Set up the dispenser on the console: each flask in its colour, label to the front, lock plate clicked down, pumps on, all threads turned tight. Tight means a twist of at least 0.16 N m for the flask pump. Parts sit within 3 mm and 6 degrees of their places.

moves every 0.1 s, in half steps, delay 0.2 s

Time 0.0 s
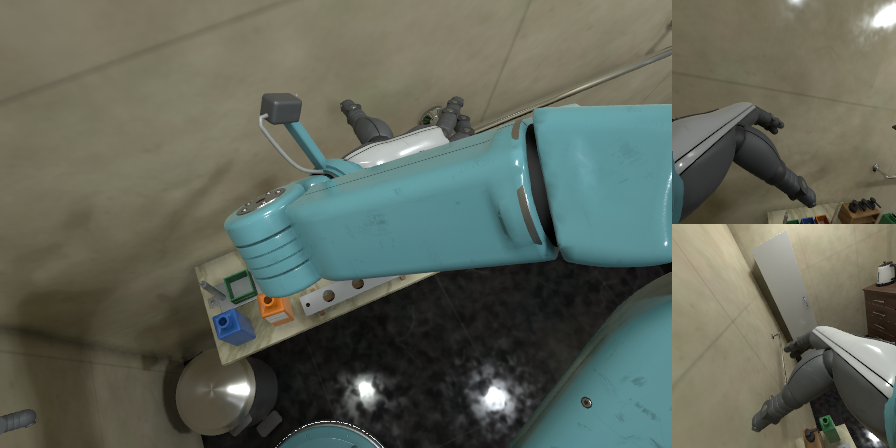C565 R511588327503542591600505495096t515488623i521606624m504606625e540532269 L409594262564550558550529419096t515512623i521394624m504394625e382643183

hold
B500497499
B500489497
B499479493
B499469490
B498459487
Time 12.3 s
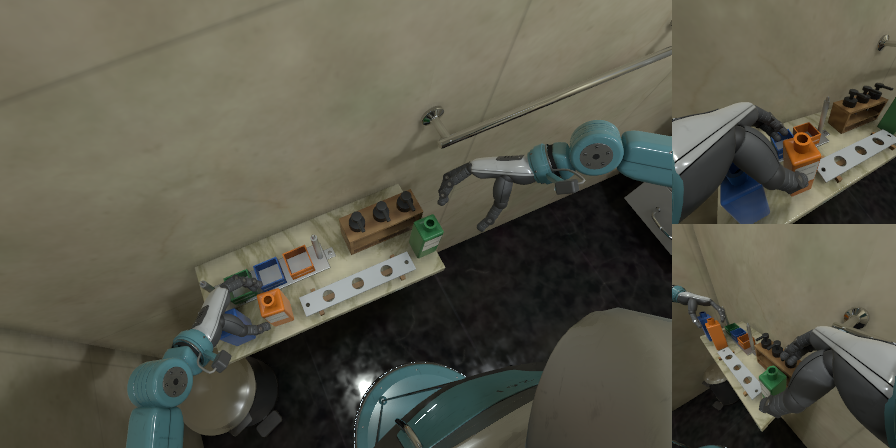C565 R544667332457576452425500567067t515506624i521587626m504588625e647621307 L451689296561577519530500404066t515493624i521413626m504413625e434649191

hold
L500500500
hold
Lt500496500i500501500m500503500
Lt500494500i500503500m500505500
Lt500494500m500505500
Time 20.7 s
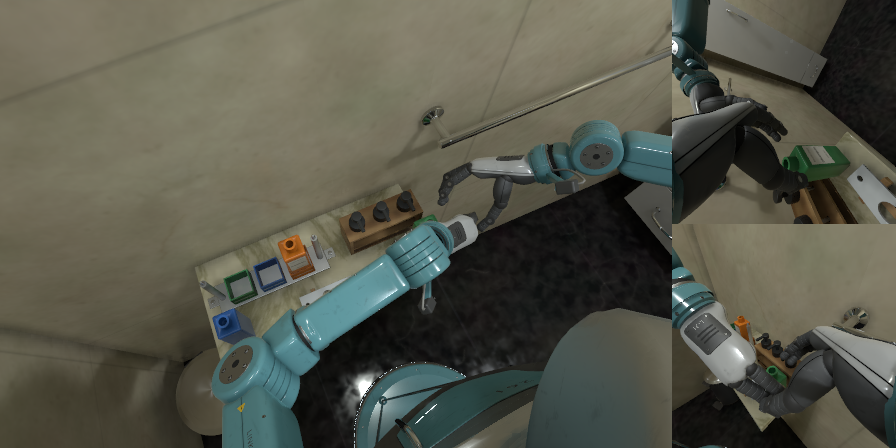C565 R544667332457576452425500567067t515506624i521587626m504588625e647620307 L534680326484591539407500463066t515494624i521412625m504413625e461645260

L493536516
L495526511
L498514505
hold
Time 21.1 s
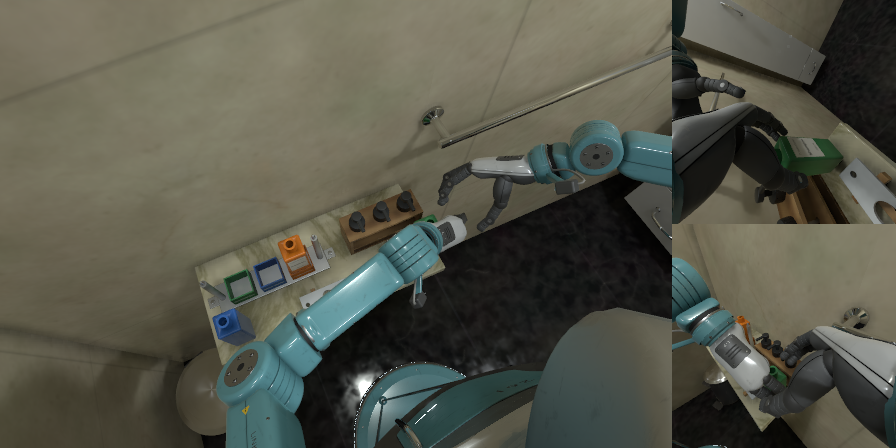C565 R544667332457576452425500567067t515506624i521587626m504588625e647620307 L533689330484591539407500462066t515494624i521412625m504413625e462647259

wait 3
Lt500494500i500505500m500505500
hold
Lt500494500i500505500m500505500
Lt500495500i500505500m500505500
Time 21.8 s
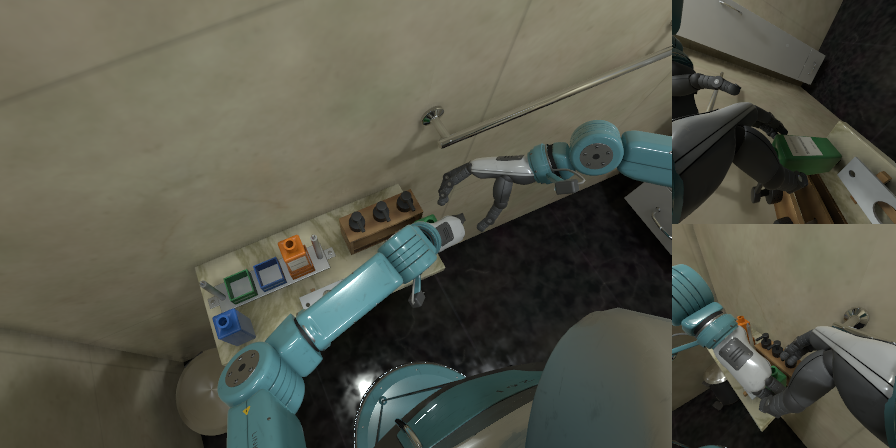C565 R544667332457576452425500567067t515506624i521587626m504588625e647620307 L533689330484590539407500462057t515489624i521417625m504417625e462647259

Lt500495500i500505500m500505500
Li500505500m500505500
Lt500496500i500505500m500505500
Lt500497500i500505500m500505500
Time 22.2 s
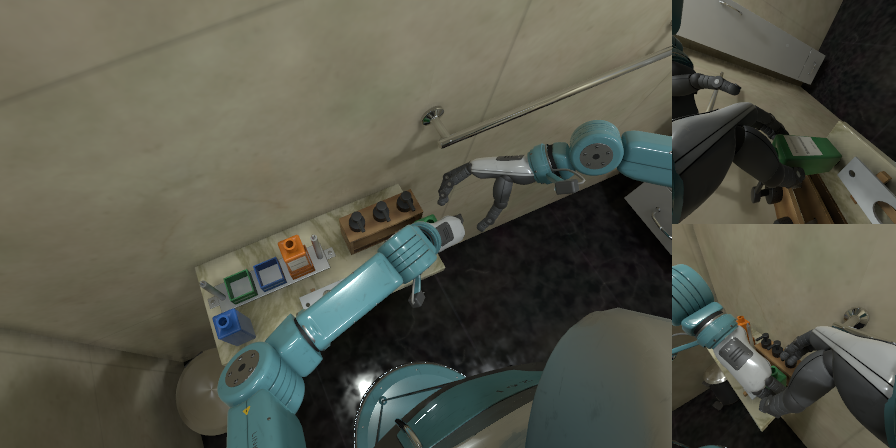C565 R544667332457576452425500567067t515506624i521587626m504588625e647620307 L533689330484590539407500462046t515484624i521422625m504423625e462647259

Lt500496500i500505500m500499500
Li500502500m500501500
Lt501487498i500507499m500504499
Lt502479496i500513497m500508498
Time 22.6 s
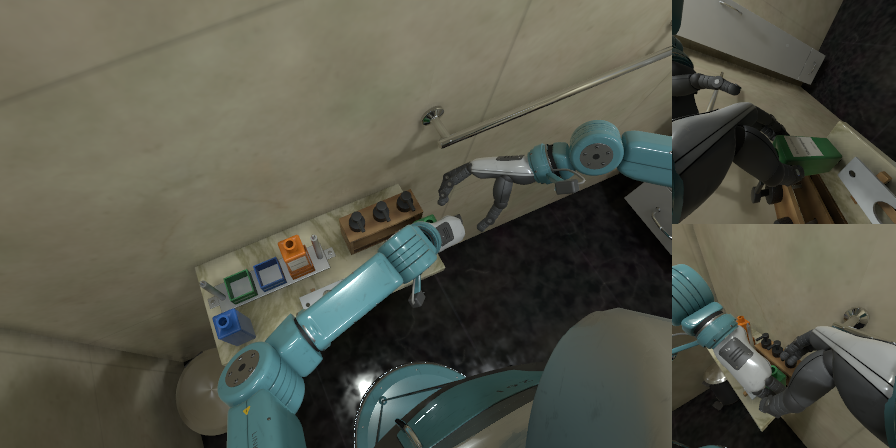C565 R544667332457576452425500567067t515506624i521587626m504588625e647620307 L533689330484590539407500462043t515482624i521425626m504424625e462647259

L500488500t502478495i500515497
L500466500t502477495i500517497m500509498
L500436500m500509498
L500408500i499516496
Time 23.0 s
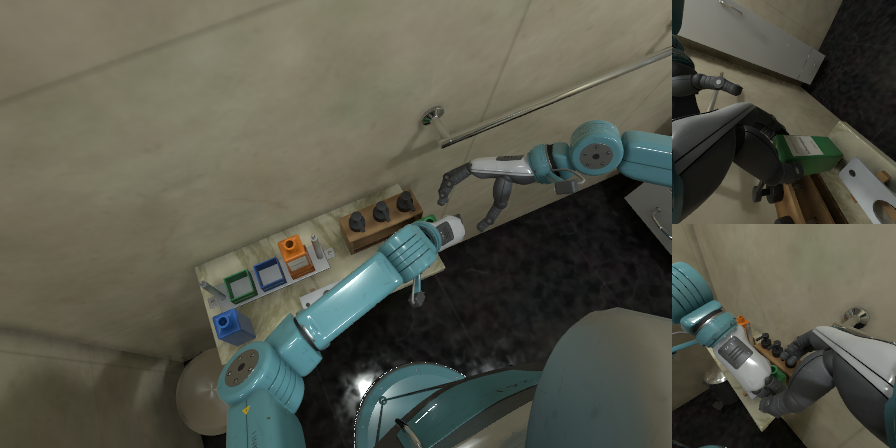C565 R544667332457576452425500567067t515506624i521587626m504588625e647621307 L533684330484591539407500462040t515481624i522426626m504425625e461646259

L502390501t501476494
L502384501
L486392498
Ri499496500 L455408493
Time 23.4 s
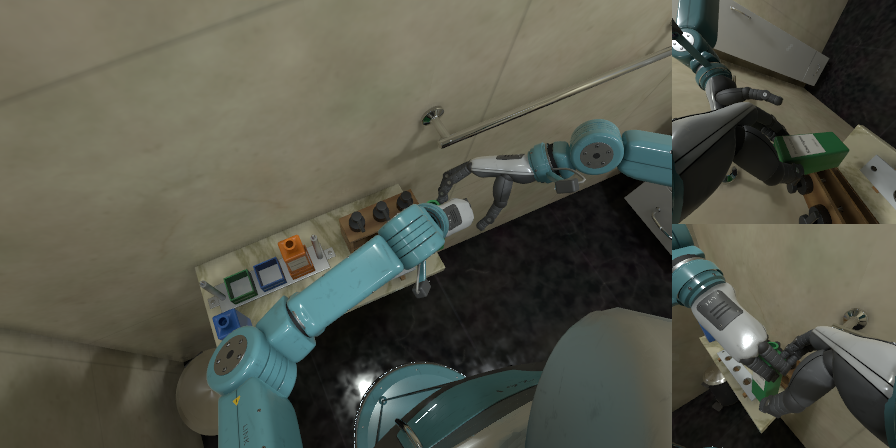C565 R544666333456576453426499567069t515506624i522591625m504588625e647620307 L532666329484591539407499463040t516482624i522427625m504425626e460638265

Ri499495500 L421440485501498498500
Ri500498500 L401474478
L391494475
Ri500501500 L389500475
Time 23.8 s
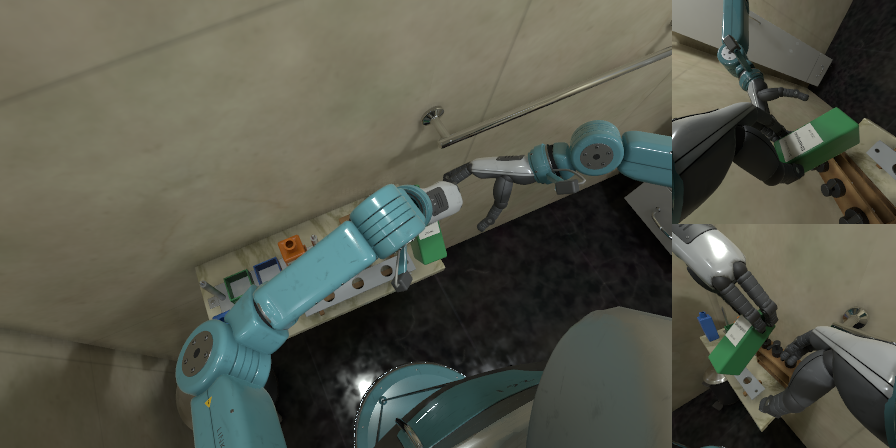C565 R544667332457576452425500567067t515506624i521587625m504588625e647621307 L515652326484591540407501462040t516482624i521427625m504425625e448633262

L389500475
L389498475
L389500475
L388500476
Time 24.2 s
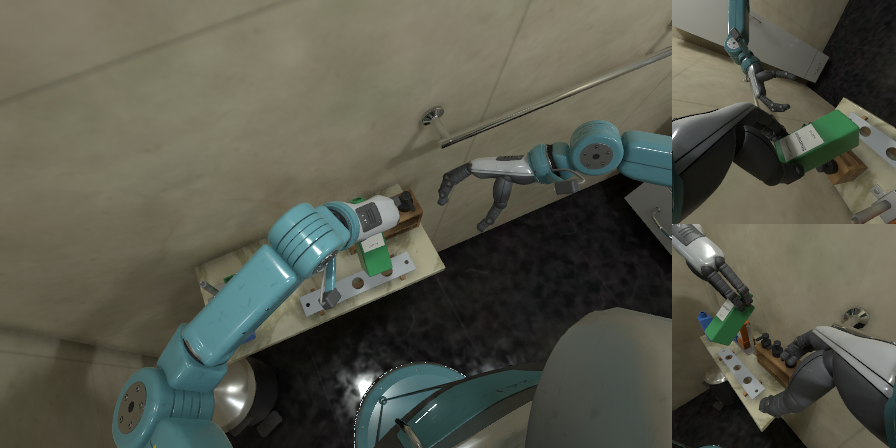C565 R544667332457576452425500567068t515506624i521588625m504588625e647620307 L491652321484591540407501462040t516482624i521427625m504425625e431632248

L388498476
L389500475
L391500475
L389498475
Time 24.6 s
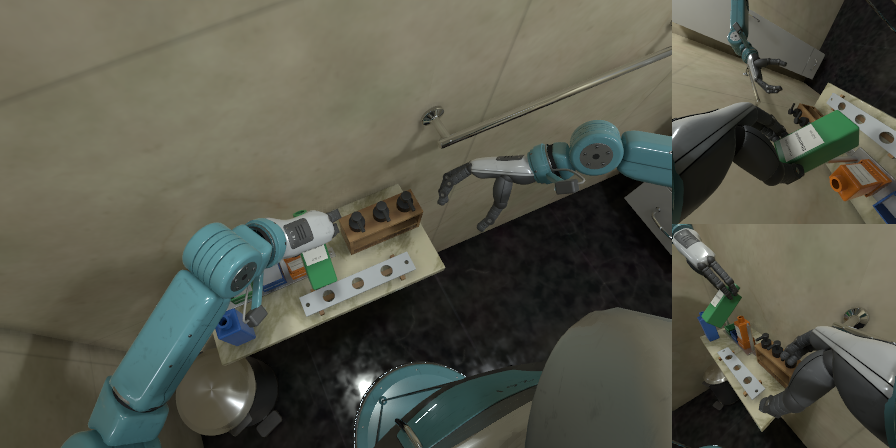C565 R544667332457576452425500567068t515506624i521588625m504588625e647620307 L470652316485591540407501462040t516482624i521427625m504425625e420627231

L389498475
L389500475
L397514476
L410536480
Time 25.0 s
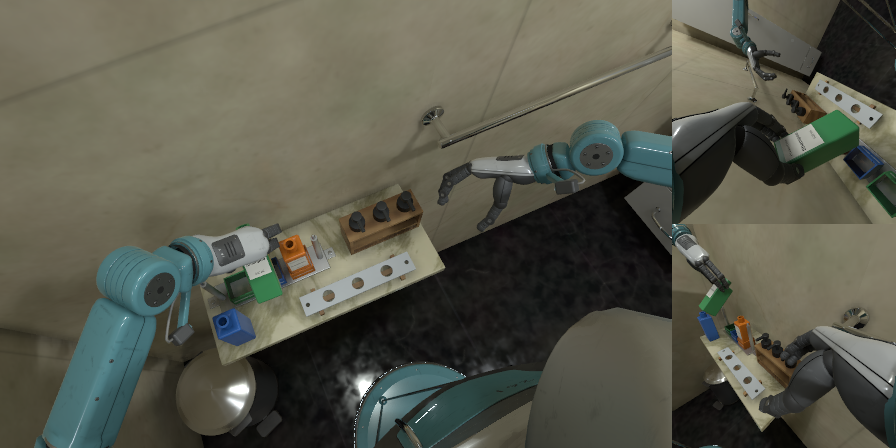C565 R544667332457576452425500567068t515506624i521588625m504588625e647620307 L443653310485591540407501462040t516482624i521427625m504425625e415622218

L437562485
L470584493e507518485
L495586498e509522495
L503570499
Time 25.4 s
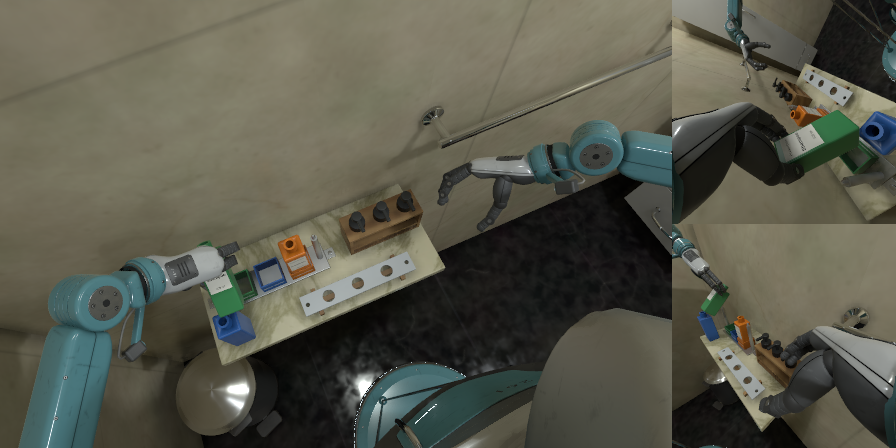C565 R544667332457576452425500567068t515506624i521588625m504588625e647620307 L432665308485591539407501462040t515482624i521427625m504425625e415624212

L502544501
hold
L500502500
hold
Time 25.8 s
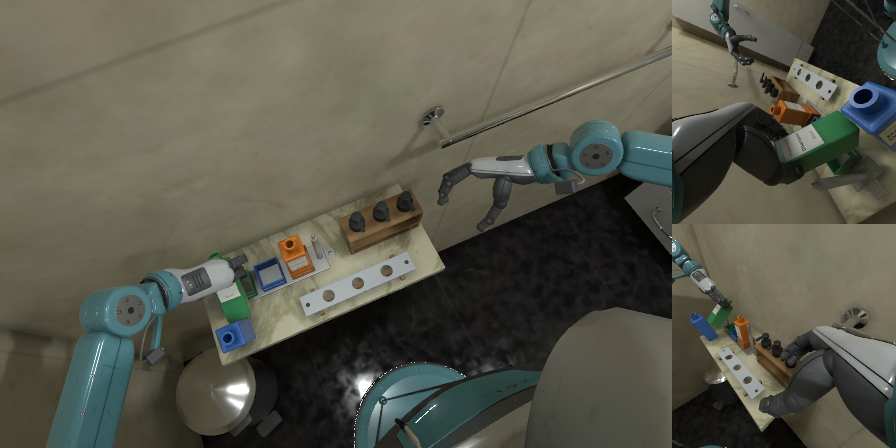C565 R544667332457576452425500567068t515506624i521588625m504588625e647621307 L432675308484591539407501462040t515482624i521427625m504425625e416627212

hold
Lt500475494i500514497
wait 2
L500496500
hold
